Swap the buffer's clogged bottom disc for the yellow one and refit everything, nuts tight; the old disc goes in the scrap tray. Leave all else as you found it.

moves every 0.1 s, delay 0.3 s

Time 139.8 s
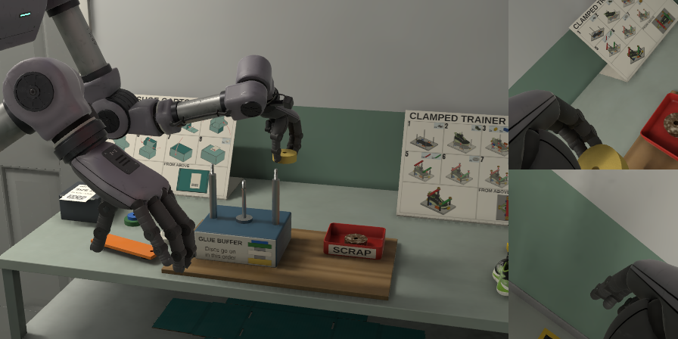C519 R455593447500600500597500475096t515488623i526605624m505606625r484606622l460602603e361585461 L507624638500600500443500418046t515485625i523424626m505425625r488458556l472461551e414597623

L502499500 B477499500
B489499500
hold
hold
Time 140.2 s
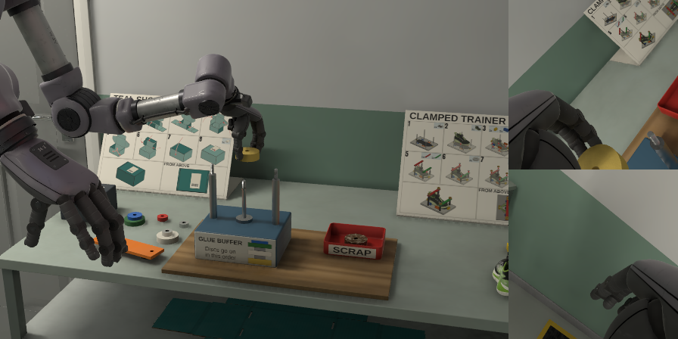C519 R439594450500600500597500475096t515488623i526605624m505606625r484606622l460602603e345585464 L491624641500600500443501418046t515485625i523424626m505425625r488458556l472461551e398597626

hold
hold
hold
L501504500
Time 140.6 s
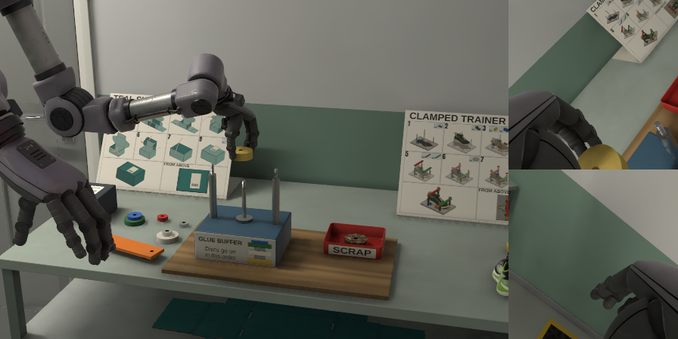C519 R439593450500600500597500475096t515488623i526605624m505606625r484606622l460602603e344585464 L491624641500600500443501418046t515485625i523424626m505425625r488458556l472461551e398597626

L503510500
L503519500t500485498r500499500l500499499
L502525499
L501525499
L501519500
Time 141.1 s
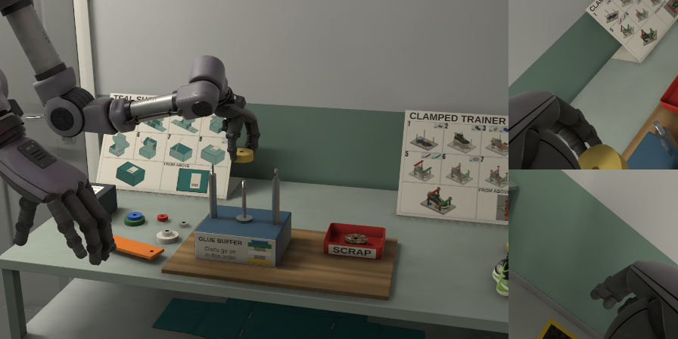C519 R439593450500600500597500475096t515488623i526605624m505606625r484606622l460602603e344585464 L492627641500600500443501418046t515485625i523424626m505425625r488458556l472461551e398597626

L500510501
L500503500
L500500500
hold
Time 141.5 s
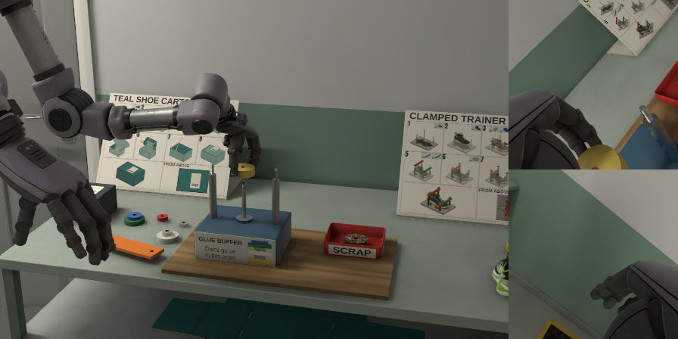C519 R439593450500600500597500475096t515488623i526605624m505606625r484606622l460602603e344585464 L492636641500600500443500418045t514485624i523424626m505425625r488457556l472460550e397598626

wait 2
L501499500
hold
Lt502485498
hold
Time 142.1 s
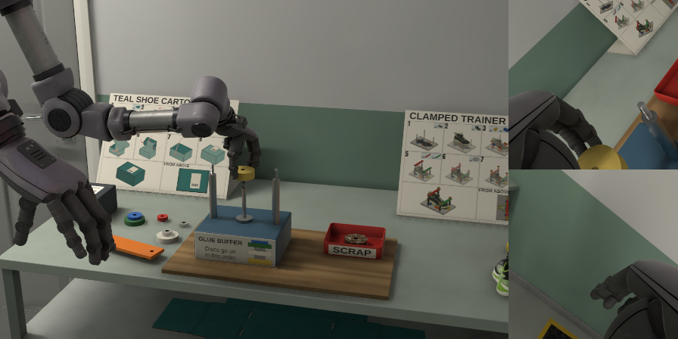C519 R439593450500600500597500475096t515488623i526605624m505606625r484606622l460602603e344585464 L492636641500600500443501418045t514485624i523424626m505425625r488457556l472460550e397598626

hold
L501501499
L501503499499500500500
L501504499
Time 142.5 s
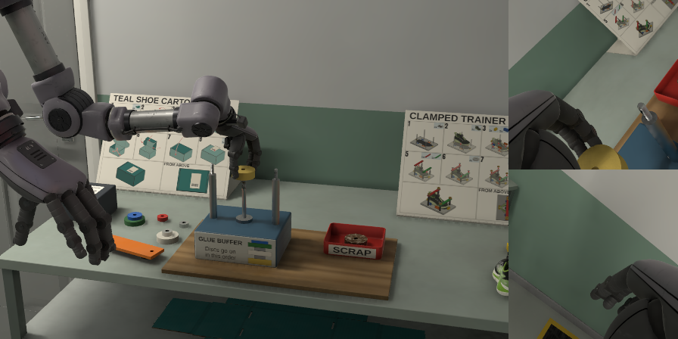C519 R439593450500600500597500475096t515488623i526605624m505606625r484606622l460602603e344585464 L492636641500600500443501418045t514485624i523424626m505425625r488457556l472460550e397598626

L501504500
L501504500
L500503499
L500503500
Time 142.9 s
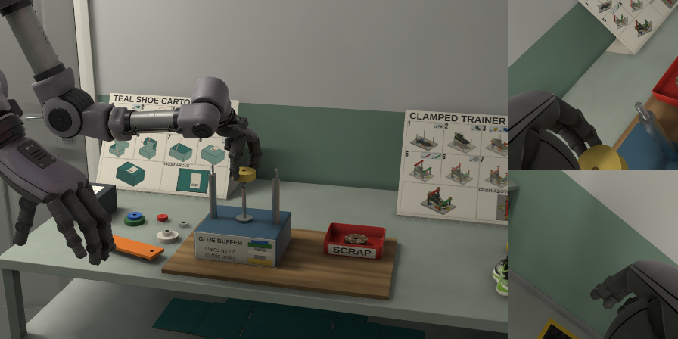C519 R439593450500600500597500475096t515488623i526605624m505606625r484606622l460602603e344585464 L493637641500600500443500418045t514485625i523424626m505425625r488457556l472460550e397597626

L500504500
L500504500
L500504500
L500505500
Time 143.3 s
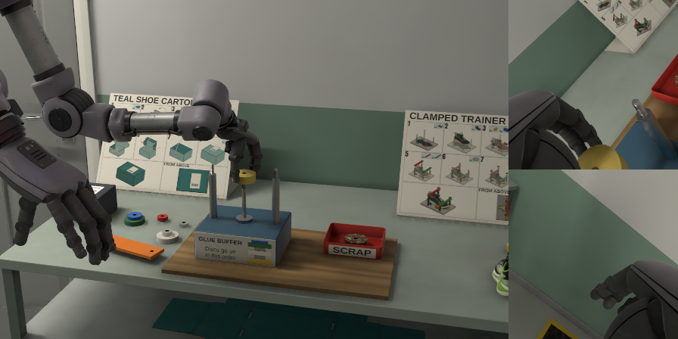C519 R439593450500600500597500475096t515488623i526605624m505606625r484606622l460602603e344585464 L493639641500600500443500418045t514485625i523424626m505425625r488457556l472460550e397598626

L500505500
L500505500
L500505500
L500505500
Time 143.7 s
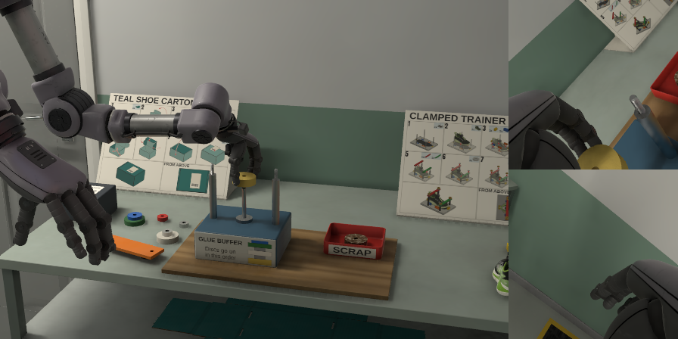C519 R439593450500600500597500475096t515488623i526605624m505606625r484606622l460602603e344585464 L493641641500600500443500418045t514485625i523424626m505425625r488457556l472460550e397598626

L500505500
L500505500t503484497m500507498
L500505500
L500504500
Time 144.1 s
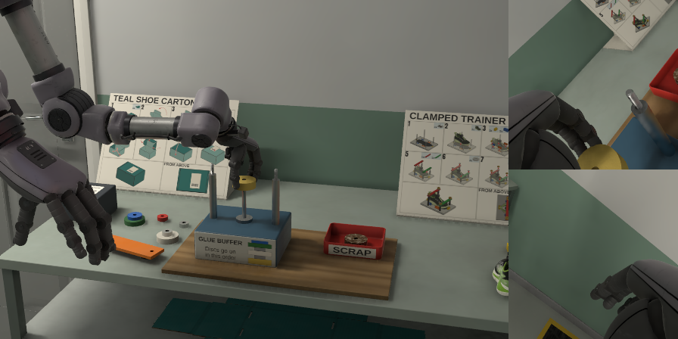C519 R439593450500600500597500475096t515488623i526605624m505606625r484606622l460602603e344585464 L493643641500600500443500418046t514485625i523424626m505424626r488457556l472460550e397598626

hold
hold
hold
L500508499
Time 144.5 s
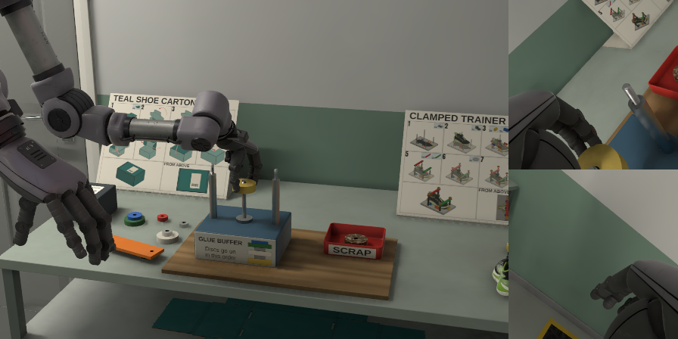C519 R439593450500600500597500475096t515488623i526605624m505606625r484606622l460602603e344585464 L493645641500600500443500418046t515486624i523424626m505424625r488457556l472460550e397598626

L500516499500500501500
L500523499
L501523500500500500500t501484498
L500524500
L500523499
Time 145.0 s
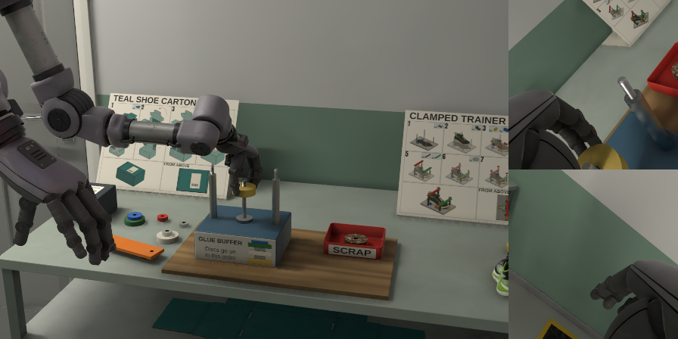C519 R439593450500600500597500475096t515488623i526605624m505606625r484606622l460602603e344585464 L493650641499600500443499418046t515485624i523424626m505424625r488457556l472460550e397597625

L500521499
L500517500
L500511500
hold
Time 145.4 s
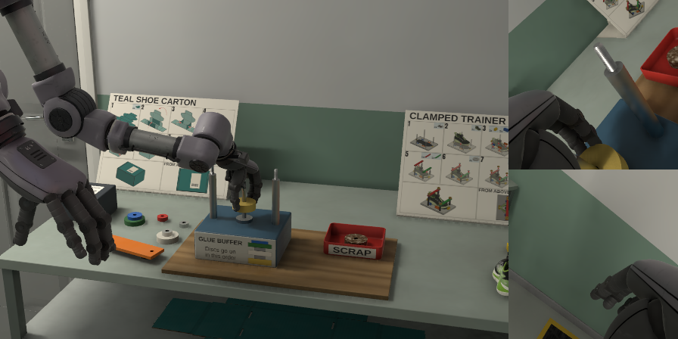C519 R439593450500600500597500475096t515488623i526605624m505606625r484606622l460602603e344585464 L493659641499600500443500418046t515485624i523424626m505424625r488457556l472460550e398597624

hold
hold
Lt501492499i500504499m500504499
Lt499500500i500501500m500501500
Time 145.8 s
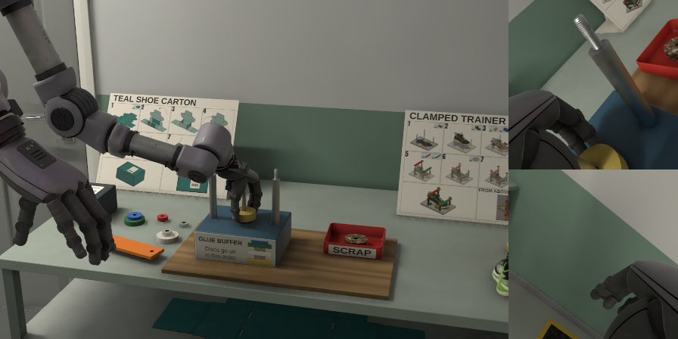C519 R439593450500600500597500475096t515488623i526605624m505606625r484606622l460602603e344585464 L493662641500600500443500418047t515485624i523424626m505424625r488457556l472460550e399597624

Lt500501500i500499500m500499500
hold
Lt501500500i500499500m500499500
Lt500501500i500499500m500499500
Lt500505500i501494500m500495500
Lt500506500i501493500m500493500r500502505l500501504
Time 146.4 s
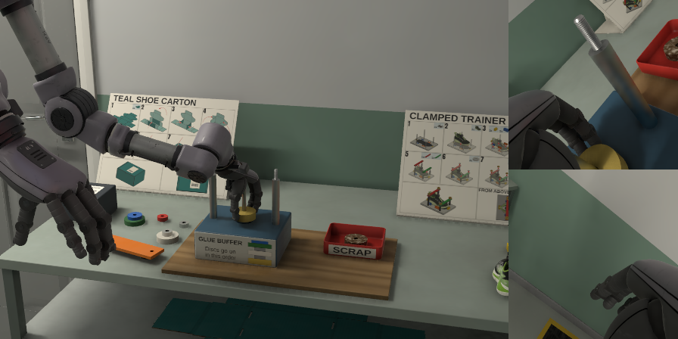C519 R439593450500600500597500475096t515488623i526605624m505606625r484606622l460602603e344585464 L493662641500600500443500418050t515488624i523422626m505422626r488457556l472460550e399597624

Lt500503500i501495500r500503506l501502506
Lr500503507l501502506
L500495500t500499500r500501506l500501505
L500486500
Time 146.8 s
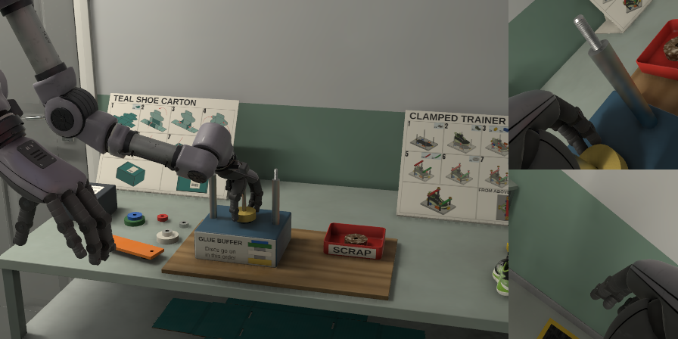C519 R439593450500600500597500475096t515488623i526605624m505606625r484606622l460602603e344585464 L493662640500600500443500418061t515492624i524416626m505416626r488459559l473461554e399597624

L500475500t500499500l500500502
L500466500r500500501
L500461500r500500501
L500458500l500500501
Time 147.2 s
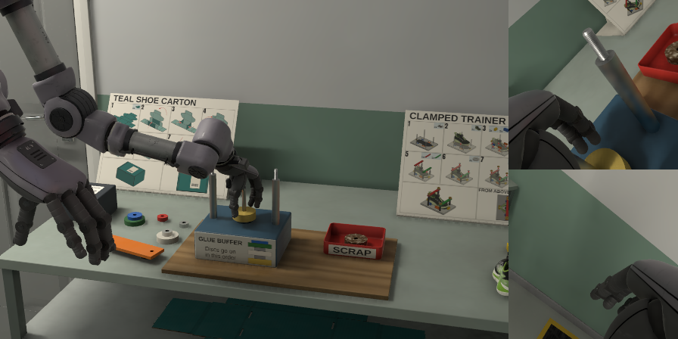C519 R439593450500600500597500475096t515488623i526605624m505606625r484606622l460602603e344585464 L493657640500600500443500418061t515491624i524416626m505415626r489460565l473462558e398597625

L500455501
L498452503
L492451509
L484455517
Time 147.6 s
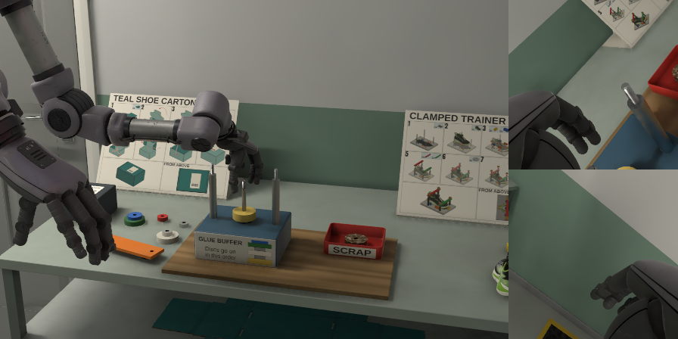C519 R439593450500600500597500475096t515488623i526605624m505606625r484606622l460602603e344585464 L493637641500600500443500418061t515491624i524416626m505415626r489460566l473462560e397598626

L474468527
L466487535
L463505538
L463518538
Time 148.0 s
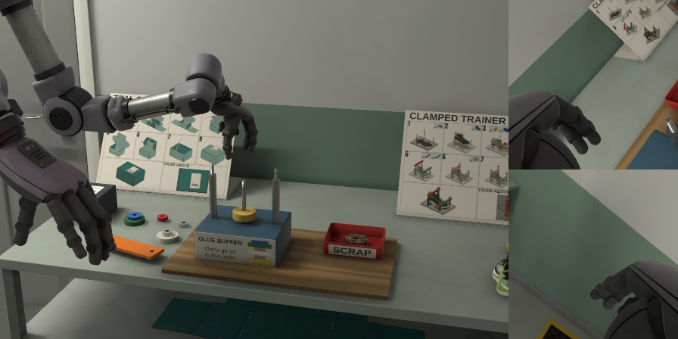C519 R439593450500600500597500475096t515488623i526605624m505606625r484606622l460602603e344585464 L487622647500600500443500418061t515491624i524416626m505415626r489460566l473462560e394598634

L466527535
L468533532
L471538529
L473542527
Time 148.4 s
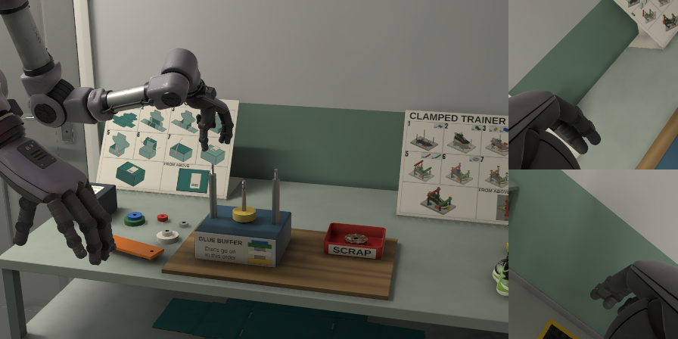C519 R439593450500600500597500475096t515488623i526605624m505606625r484606622l460602603e344585464 L471628662500600500443500418061t515491624i524416626m505415626r489460566l473462560e378597655

L476546525
L478548522
L482549518
L484553516
